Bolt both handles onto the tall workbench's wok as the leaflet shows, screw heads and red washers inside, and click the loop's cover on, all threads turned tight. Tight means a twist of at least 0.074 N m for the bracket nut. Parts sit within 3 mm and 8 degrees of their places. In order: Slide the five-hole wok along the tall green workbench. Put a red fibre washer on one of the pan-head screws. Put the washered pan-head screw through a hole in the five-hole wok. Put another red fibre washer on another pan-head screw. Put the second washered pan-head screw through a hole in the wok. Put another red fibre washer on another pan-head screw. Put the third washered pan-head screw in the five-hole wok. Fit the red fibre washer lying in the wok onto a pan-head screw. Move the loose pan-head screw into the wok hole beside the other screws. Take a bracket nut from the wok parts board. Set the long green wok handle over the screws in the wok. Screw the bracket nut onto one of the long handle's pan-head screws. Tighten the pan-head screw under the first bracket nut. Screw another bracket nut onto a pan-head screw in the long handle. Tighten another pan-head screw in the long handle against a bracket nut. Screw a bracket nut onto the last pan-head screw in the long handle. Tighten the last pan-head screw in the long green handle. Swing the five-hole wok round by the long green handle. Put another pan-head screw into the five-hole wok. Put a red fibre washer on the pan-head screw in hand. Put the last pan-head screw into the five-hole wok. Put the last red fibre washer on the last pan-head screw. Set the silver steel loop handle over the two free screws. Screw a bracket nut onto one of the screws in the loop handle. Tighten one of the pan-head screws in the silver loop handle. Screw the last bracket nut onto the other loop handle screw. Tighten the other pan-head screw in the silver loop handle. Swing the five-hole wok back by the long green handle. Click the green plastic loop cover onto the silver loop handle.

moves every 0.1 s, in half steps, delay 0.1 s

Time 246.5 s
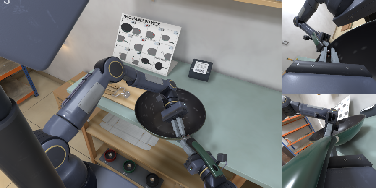C542 R538667366455502589585532542007e592620256 L537663368518526405428569505013e466604398

L504496501468458607497
L504498501468458605500
L502498502472464594500
L500498502482478556500
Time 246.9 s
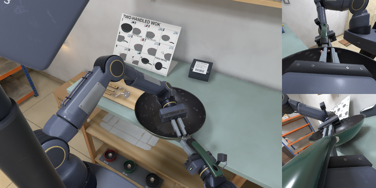C542 R538667366455502589585532542007e592620256 L538663369528522407404499471013e467600396

L500498500493492519500
hold
hold
hold
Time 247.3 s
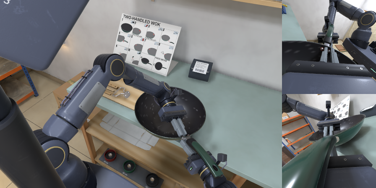C542 R538667366455502589585532542007e592620256 L539663369532522408411473463010e467598395

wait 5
L498500498
L497500496
L497500494
hold
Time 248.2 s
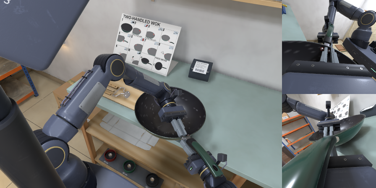C542 R538667366455502589585532542007e592620256 L539663368532522408411473463010e467598395

hold
L500498498500500500496
hold
hold
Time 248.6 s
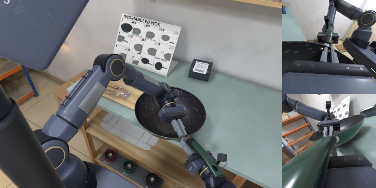C542 R538667366455502589585532542007e592620256 L539663368532522408411473463010e467598395

L497500496
L497500496503502493500
L495498497513516459500
L493498495524532418500
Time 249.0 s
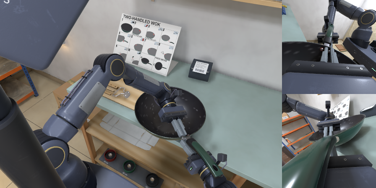C542 R538667366455502589585532542007e592620256 L539663368532522408410477463008e467598395

L491500496530540397500
L491502496530540393500
L491502496531542391500
L491504496531542391500
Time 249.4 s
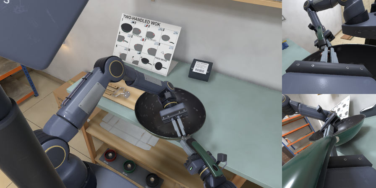C542 R538667366455502589585532542007e592620256 L538663368522523405412547491008e467602398

L491504497533542392500
L491506497533542390500
L494506499533544392500
L494506499529540401500
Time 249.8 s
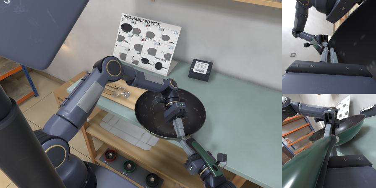C542 R538667366455502589585532542007e592620256 L537664368515532407470592527008e465604400

L496504499519528434500
L496502499508512474500
hold
L496502499500500500500
